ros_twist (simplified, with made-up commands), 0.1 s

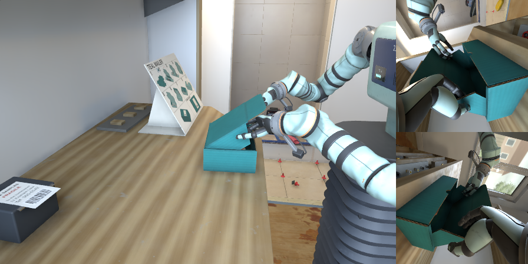R 465 -106 127, 87 -2 -50, 15 96 22, 40, tips 13 14 104, 18 64 105, 4 69 105. L 494 97 111, 87 -2 -50, -11 97 -22, 0, tips 10 -29 103, 17 -37 103, 4 -42 102. Base. Camera 525 897 416, 10 -93 -35, -99 -11 0

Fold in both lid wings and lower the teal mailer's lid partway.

right_twist: {linear: {x: -0.049, y: -0.122, z: 0.029}, angular: {x: 0.11, y: 0.00, z: 0.00}}
right_gripper: {position: 0.039}
right_thumb: {thumb_x: 0.000, thumb_y: 0.000, thumb_z: 0.000}
right_index: {index_x: 0.000, index_y: 0.000, index_z: 0.000}
right_middle: {middle_x: 0.003, middle_y: -0.010, middle_z: -0.001}
left_twist: {linear: {x: 0.000, y: 0.000, z: 0.000}, angular: {x: 0.00, y: 0.00, z: 0.00}}
left_gripper: {position: 0.000}
left_thumb: {thumb_x: 0.000, thumb_y: 0.000, thumb_z: 0.000}
left_index: {index_x: 0.000, index_y: 0.000, index_z: 0.000}
left_middle: {middle_x: 0.000, middle_y: 0.000, middle_z: 0.000}
cmd_vel: {linear: {x: 0.000, y: 0.000}, angular: {z: 0.00}}
